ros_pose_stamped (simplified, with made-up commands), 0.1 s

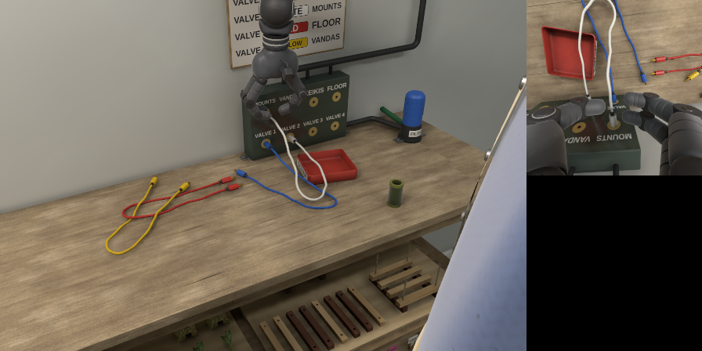R 810 -488 158, 9 -5 -99, 54 84 1, 25, tips 0 -25 159, 15 23 160, -15 23 160. Camera 99 365 650, 57 -64 -52, -76 -65 -3
pose: {position: {x: 0.8098, y: -0.4876, z: 0.1575}, orientation: {x: 0.279, y: 0.959, z: -0.012, w: 0.052}}
gripper: {position: 0.0252}
thumb: {thumb_x: 0.0000, thumb_y: -0.0245, thumb_z: 0.1586}
index: {index_x: 0.0152, index_y: 0.0232, index_z: 0.1601}
middle: {middle_x: -0.0152, middle_y: 0.0230, middle_z: 0.1602}

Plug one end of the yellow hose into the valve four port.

pose: {position: {x: 0.8168, y: -0.4429, z: 0.1543}, orientation: {x: 0.332, y: 0.942, z: -0.017, w: 0.038}}
thumb: {thumb_x: 0.0000, thumb_y: -0.0253, thumb_z: 0.1585}
index: {index_x: 0.0152, index_y: 0.0229, index_z: 0.1597}
middle: {middle_x: -0.0152, middle_y: 0.0229, middle_z: 0.1603}
